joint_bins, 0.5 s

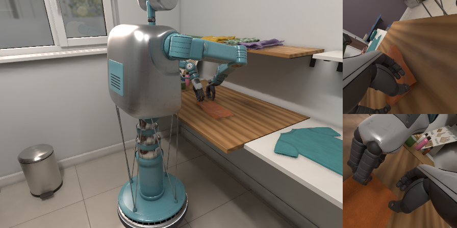R joints 87 15 -113 76 97 -28 -19, 507 10 817, 1 -4 -100, 28 96 -3, 40, tips 15 19 124, 21 74 125, 4 74 125. L joints 69 33 -91 95 93 -44 -58, 423 37 819, 14 -8 -99, 27 96 -4, 24, tips 15 -27 124, 21 -66 125, 4 -66 125. Torso joints 312. Base. Camera -500 -982 1328, 51 75 -41, 82 -57 -2

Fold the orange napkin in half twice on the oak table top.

124 127 129 124 128 129 125 106 128 128 128 128 128 128 128 128 128 122 127 133 118 143 125 110 95 128 132 128 128 123 128 128 124 128 128 128 128 128
